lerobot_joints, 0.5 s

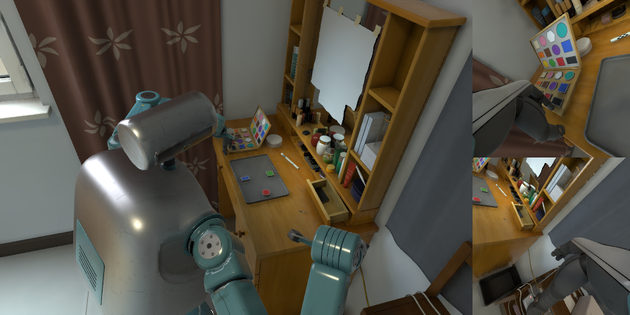R joints -40 66 111 134 102 -99 22, 332 -436 226, 0 0 -100, 100 0 0, 96, tips 15 -12 123, 21 106 124, 4 106 125. L joints 105 54 -93 119 48 -92 99, 571 269 31, 0 0 -100, -85 -53 0, 22, tips 14 -21 124, 15 -73 126, 6 -43 74. Torso joints 119. Base. Camera -105 -576 877, 50 58 -64, 76 -65 0
{"right_j1.pos": -40.2, "right_j2.pos": 66.2, "right_j3.pos": 110.5, "right_j4.pos": 134.4, "right_j5.pos": 102.3, "right_j6.pos": -99.1, "right_j7.pos": 22.0, "right_grip.pos": 100, "right_thumb_x.pos": 15.0, "right_thumb_y.pos": -12.0, "right_thumb_z.pos": 123.1, "right_index_x.pos": 21.2, "right_index_y.pos": 105.6, "right_index_z.pos": 124.3, "right_middle_x.pos": 4.0, "right_middle_y.pos": 106.3, "right_middle_z.pos": 125.3, "left_j1.pos": 105.0, "left_j2.pos": 53.9, "left_j3.pos": -93.0, "left_j4.pos": 119.5, "left_j5.pos": 48.4, "left_j6.pos": -91.5, "left_j7.pos": 98.7, "left_grip.pos": 23, "left_thumb_x.pos": 14.5, "left_thumb_y.pos": -21.3, "left_thumb_z.pos": 124.5, "left_index_x.pos": 15.0, "left_index_y.pos": -72.9, "left_index_z.pos": 125.5, "left_middle_x.pos": 6.4, "left_middle_y.pos": -43.2, "left_middle_z.pos": 74.0, "t1.pos": 119.2, "forward.pos": 0.0, "left.pos": 0.0, "turn_left.pos": 0.0}

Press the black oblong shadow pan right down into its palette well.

{"right_j1.pos": -40.2, "right_j2.pos": 66.1, "right_j3.pos": 110.5, "right_j4.pos": 134.4, "right_j5.pos": 102.4, "right_j6.pos": -99.1, "right_j7.pos": 21.9, "right_grip.pos": 100, "right_thumb_x.pos": 15.0, "right_thumb_y.pos": -12.0, "right_thumb_z.pos": 123.1, "right_index_x.pos": 21.2, "right_index_y.pos": 105.6, "right_index_z.pos": 124.3, "right_middle_x.pos": 4.0, "right_middle_y.pos": 106.3, "right_middle_z.pos": 125.3, "left_j1.pos": 105.6, "left_j2.pos": 54.7, "left_j3.pos": -92.4, "left_j4.pos": 120.6, "left_j5.pos": 49.3, "left_j6.pos": -92.3, "left_j7.pos": 98.3, "left_grip.pos": 23, "left_thumb_x.pos": 14.6, "left_thumb_y.pos": -21.6, "left_thumb_z.pos": 124.5, "left_index_x.pos": 14.9, "left_index_y.pos": -73.2, "left_index_z.pos": 125.5, "left_middle_x.pos": 6.4, "left_middle_y.pos": -43.6, "left_middle_z.pos": 73.5, "t1.pos": 119.2, "forward.pos": 0.1, "left.pos": 0.0, "turn_left.pos": 0.0}
